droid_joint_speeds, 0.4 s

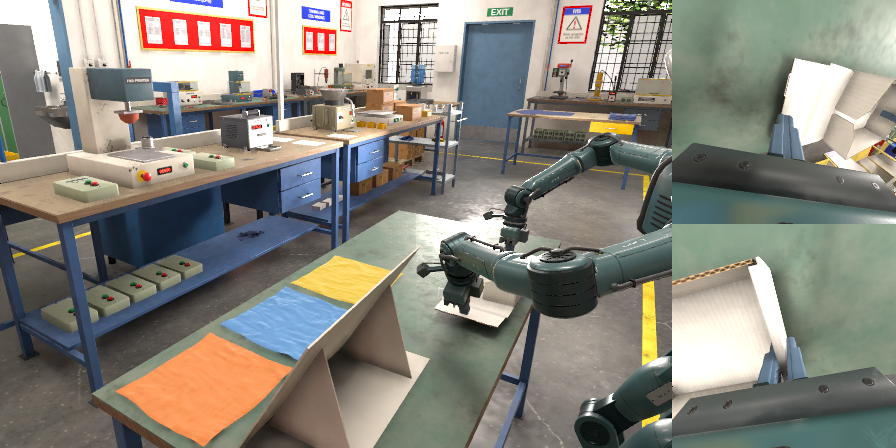R joints 93 48 -119 97 -88 60 -132, 462 -240 38, 0 9 -100, -1 -100 -9, 9. L joints 74 49 -90 95 100 -60 38, 472 157 66, -1 -45 -89, -1 -89 45, 0. Torso joints 401. Base. Camera 214 1141 621, 50 -80 -33, -84 -54 1

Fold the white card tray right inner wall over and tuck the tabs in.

[-0.02, 0.04, 0.02, -0.01, 0.04, -0.04, -0.07, 0.94, -0.20, 0.09, 0.01, -0.14, 0.22, 0.20, -0.39, 1.00, 0.003, 0.000, 0.000, 0.000]
